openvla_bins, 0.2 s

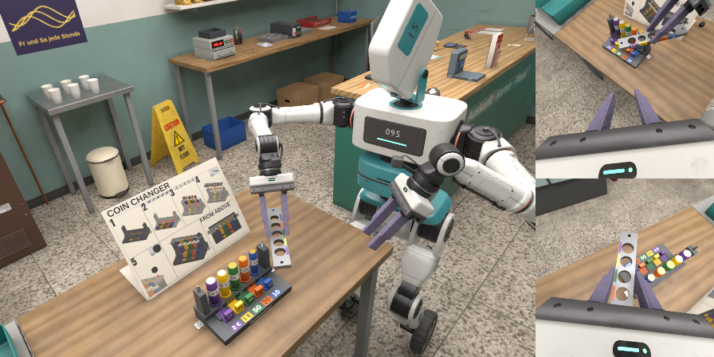R 27 156 1079, 11 99 -10, -99 11 -3, 45. L 261 148 931, -52 73 43, -1 -52 86, 45. Base. Camera 878, -6 -85 -53

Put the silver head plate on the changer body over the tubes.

100 138 108 129 163 149 70 128 128 128 128 128 128 90 128 128 128
